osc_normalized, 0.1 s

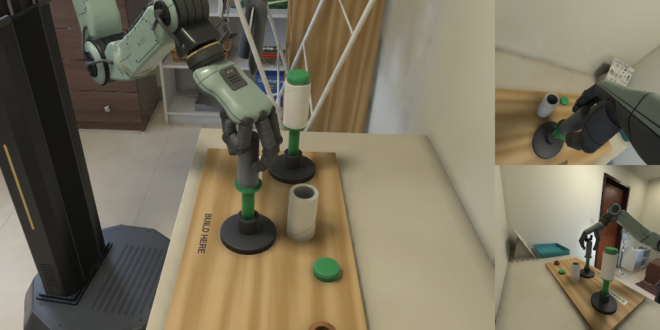R 520 -315 1006, 1 0 -100, 84 -54 1, 45, tips 20 24 149, 31 88 150, 8 88 150, -13 49 73. Camera 638 -983 1448, -14 81 -57, 98 18 0

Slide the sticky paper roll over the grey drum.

[0.000, 0.000, 0.024, 0.000, 0.000, 0.000, 0.20, 0.000, 0.000, 0.000, 0.000, 0.000, 0.000, 0.000, 0.000, 0.000, 0.000, 0.001, 0.008]
